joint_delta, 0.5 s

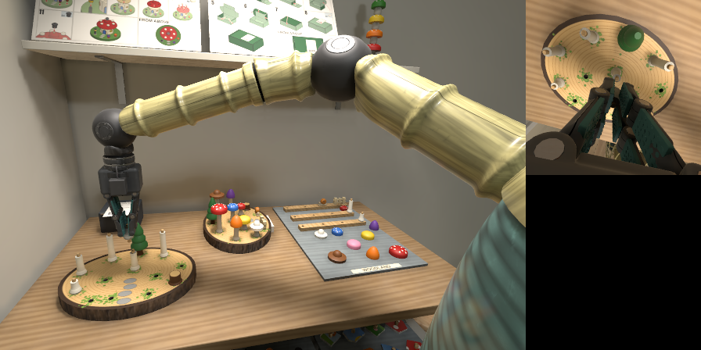R joints 118 -7 58 70 -50 -72 71, 772 270 162, -1 0 -100, -16 -99 1, 10. Torso joints 598. Base. Camera 99 239 480, 86 -42 -29, -42 -90 4

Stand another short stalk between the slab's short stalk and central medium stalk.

R449433483447489530519490
